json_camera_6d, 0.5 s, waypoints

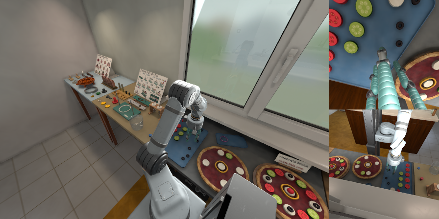R 189 204 847, 0 78 63, 86 -31 39, 51. Base. Camera 761, 0 -78 -63
{"arm": {"position": [0.189, 0.204, 0.847], "rotation": [-0.502, -0.542, 0.674, 0.865, -0.314, 0.391], "gripper": 0.051}, "base": [0.000, 0.000, 0.000]}

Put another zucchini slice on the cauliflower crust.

{"arm": {"position": [0.098, 0.194, 0.895], "rotation": [-0.503, -0.544, 0.671, 0.864, -0.312, 0.395], "gripper": 0.051}, "base": [0.000, 0.000, 0.000]}
